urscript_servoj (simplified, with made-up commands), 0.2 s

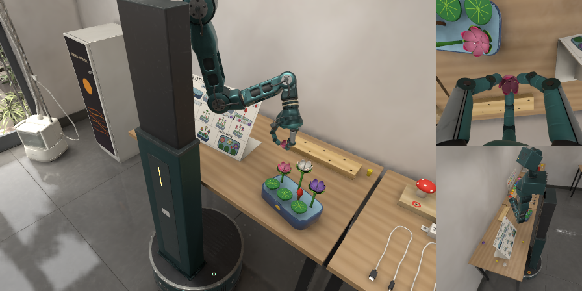R joints 56 5 111 -38 -101 -118, 215 -315 173, 1 0 -100, 65 76 1, 33, tips 0 -24 152, 22 12 151, -22 12 151. Torso joints 820. Base. Camera -657 -674 845, 62 50 -61, 63 -77 1
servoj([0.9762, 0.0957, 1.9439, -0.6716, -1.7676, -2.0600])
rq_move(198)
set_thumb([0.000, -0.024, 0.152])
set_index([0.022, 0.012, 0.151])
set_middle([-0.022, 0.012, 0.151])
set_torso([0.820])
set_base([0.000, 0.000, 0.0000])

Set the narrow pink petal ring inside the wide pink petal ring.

servoj([1.1134, 0.1265, 1.9460, -0.6762, -1.7770, -2.1004])
rq_move(224)
set_thumb([0.000, -0.018, 0.150])
set_index([0.013, 0.007, 0.147])
set_middle([-0.013, 0.007, 0.147])
